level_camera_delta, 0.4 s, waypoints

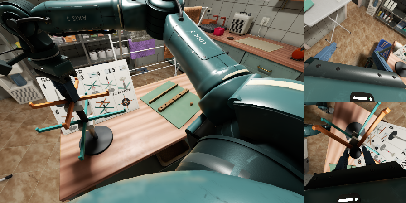R -270 263 309, 0 100 1, -90 0 44, 42. L -560 227 -138, -62 63 46, 59 0 81, 110. Base. Head -43 44. Camera 555, 0 69 72, 100 0 0

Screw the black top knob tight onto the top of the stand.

R500500500499406500500 L500500500 B500500500
